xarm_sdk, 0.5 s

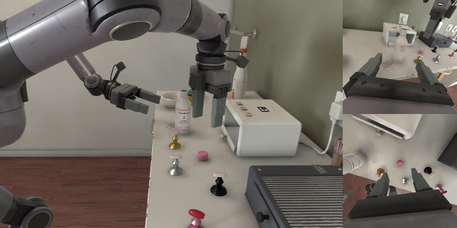R 489 -382 120, 0 0 -100, -12 -99 0, 62. L 498 -133 84, 51 -83 -21, -85 -52 0, 93. Camera 43 -771 357, 60 71 -37, 76 -64 1
right.set_servo_cartesian([488.8, -382.1, 119.6, -180.0, 0.0, -6.6])
right.set_gripper_position(556)
left.set_servo_cartesian([497.7, -132.9, 83.6, 178.7, -77.8, -57.3])
left.set_gripper_position(840)

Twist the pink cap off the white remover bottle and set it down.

finish()
